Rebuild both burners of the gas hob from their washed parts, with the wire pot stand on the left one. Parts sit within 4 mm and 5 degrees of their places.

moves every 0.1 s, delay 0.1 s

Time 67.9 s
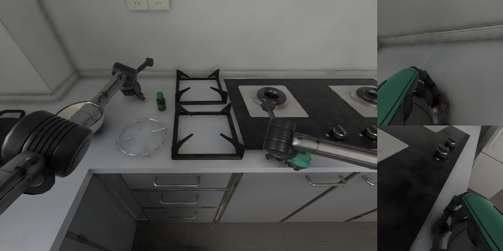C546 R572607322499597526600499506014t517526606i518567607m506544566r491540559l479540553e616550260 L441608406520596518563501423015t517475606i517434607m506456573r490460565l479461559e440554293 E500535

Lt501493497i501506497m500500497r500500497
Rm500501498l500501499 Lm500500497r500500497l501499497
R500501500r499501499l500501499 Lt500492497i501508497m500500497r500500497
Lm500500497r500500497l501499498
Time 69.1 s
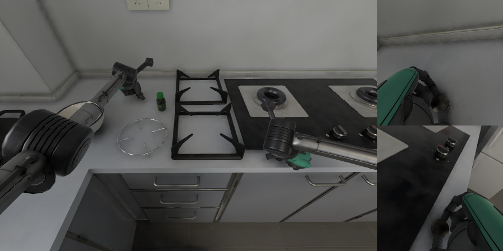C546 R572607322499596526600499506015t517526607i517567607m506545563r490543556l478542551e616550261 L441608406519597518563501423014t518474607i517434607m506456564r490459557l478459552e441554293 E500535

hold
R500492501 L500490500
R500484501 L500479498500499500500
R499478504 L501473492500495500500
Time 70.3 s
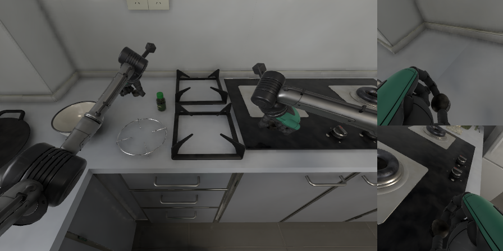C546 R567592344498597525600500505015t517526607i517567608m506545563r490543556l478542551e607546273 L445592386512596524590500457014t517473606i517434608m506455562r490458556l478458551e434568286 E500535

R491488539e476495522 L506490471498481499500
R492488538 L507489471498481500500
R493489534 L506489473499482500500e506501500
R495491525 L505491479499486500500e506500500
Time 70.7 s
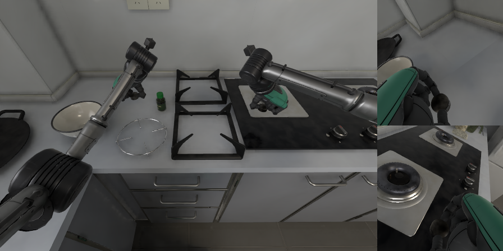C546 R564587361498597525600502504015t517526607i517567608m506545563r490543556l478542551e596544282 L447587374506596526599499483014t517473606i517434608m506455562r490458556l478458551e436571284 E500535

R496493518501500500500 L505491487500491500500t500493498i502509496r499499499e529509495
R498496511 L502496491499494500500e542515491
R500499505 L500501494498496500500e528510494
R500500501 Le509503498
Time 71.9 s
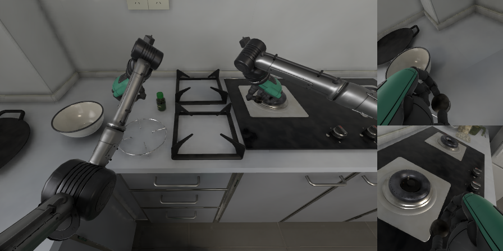C546 R562585368498597526600502504015t517526607i517567608m506545563r490543556l478542551e590542287 L448585368503597525600498497014t517473607i518434608m506455562r490457556l478458551e448575282 E500535

hold
B500499500
B501494500
B502486500
B503478500
B504470500
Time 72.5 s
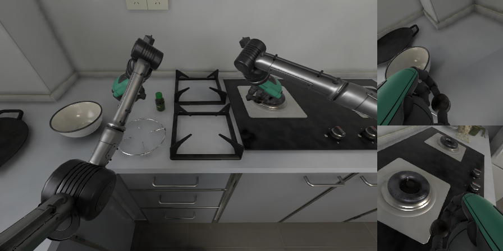C546 R562584368498597526600501504015t517526607i517567608m506545563r490543556l478542551e591542287 L449585368503597525600498497014t517473607i518434608m506455562r490457556l478458551e449575282 E500535

B506463501
B507457501
B507452501
B507446501
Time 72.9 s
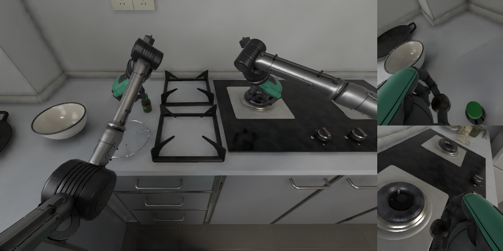C546 R562584368498597526600501504015t517526607i517567608m506545563r490543556l478542551e590542287 L449585368503597525600498496014t517473607i518434608m506455562r490457556l478458551e449575282 E500535

B508441501
B510436501
B510433501
B510430501
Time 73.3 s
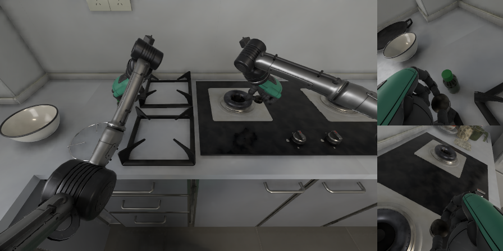C546 R562584368498597526600501504015t517526607i517567608m506545563r490543556l478542551e594542288 L449585368503597525600498496014t517473607i518434608m506455562r490457556l478458551e452576283 E500535

B510429501
B511428501
B511428501
B510428501
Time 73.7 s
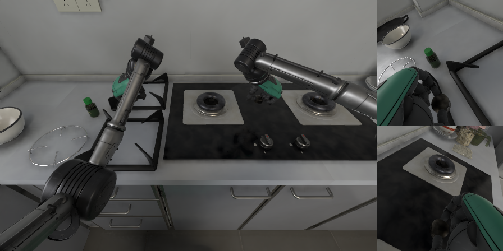C546 R562585368498597526600502504015t517526607i517567608m506545563r490543556l478542551e590542287 L448585368503597525600498497014t517473607i518434608m506455562r490457556l478458551e448575282 E500535

B510430501
B510432500
B510436500
B509440501
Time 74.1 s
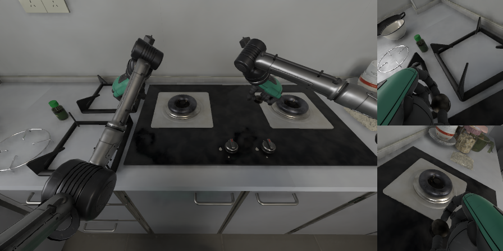C546 R562585368497597526600502504015t517526607i517567608m506545563r490543556l478542551e590542287 L448585368502597525600498497014t517473607i518434608m506455562r490457556l478458551e448575282 E500535

B508444501
B507449501
B506455501
B506462500
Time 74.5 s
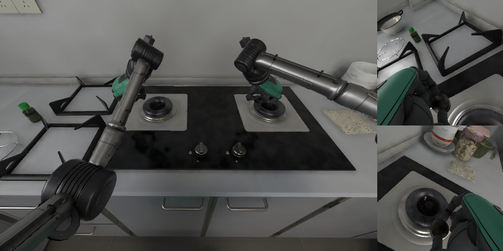C546 R562585368497597526600502504015t517526607i517567608m506545563r490543556l478542551e589542287 L448585368502597525600499497014t517473607i518434608m506455562r490457556l478458551e448575282 E500535

Lt502493497 B505469500
Rt500507497i502492496 B503476500
B502483501
B501491500
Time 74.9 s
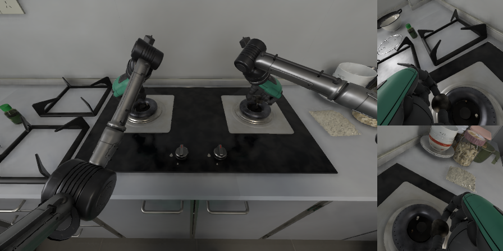C546 R562585367497597525600502504015t517526607i518567607m506545563r490543556l478542551e589542286 L448585368502597525600499497014t518473607i518434608m506455562r490457556l478458551e448575282 E500535

hold
L498500500
hold
hold
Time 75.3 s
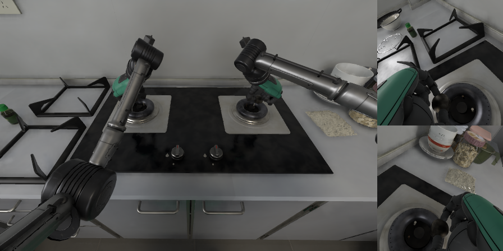C546 R562585368498597526600502504015t517526607i518567607m506545563r490543556l478542551e590542287 L449585368503597525600498497014t518473607i518434608m506455562r490457556l478458551e449575282 E500535

hold
hold
hold
hold
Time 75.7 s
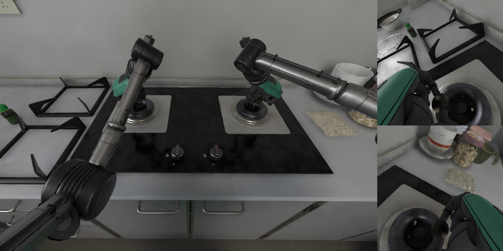C546 R562585368497597526600502504015t517526607i518567607m506545563r490543556l478542551e590542287 L448585368502597525600498497014t518473607i518434608m506455562r490457556l478458551e448575282 E500535

R500507505 L500507505
R500514511 L501515511e498496503
R500519515 L501521515e496494504
R499519514 L500521514e498495504
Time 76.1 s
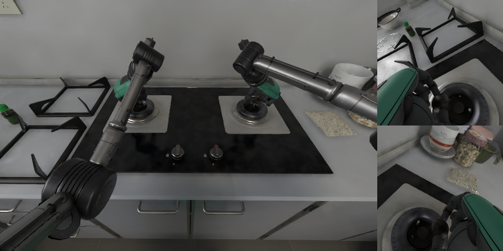C546 R562588370497597526600502504015t517526607i518567607m506545563r490543556l478542551e588543288 L449588371502597525600498496014t518473607i518434608m506455562r490457556l478458551e448575283 E500535

R499517509 L500518509
R500514504 L501514504
R501508501 L501508501
Lt499493498
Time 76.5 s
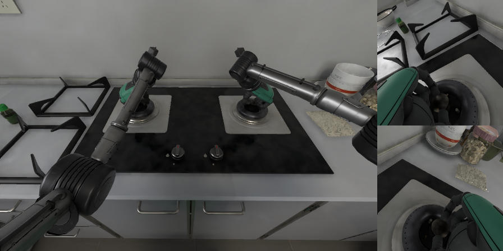C546 R562595374497597525600502504015t517526607i518567607m506545563r490543556l478542551e584546289 L449596375502597525600498497014t518473607i518434608m506455562r490457556l478458551e448573283 E500535

hold
hold
hold
R500500499 L500501500
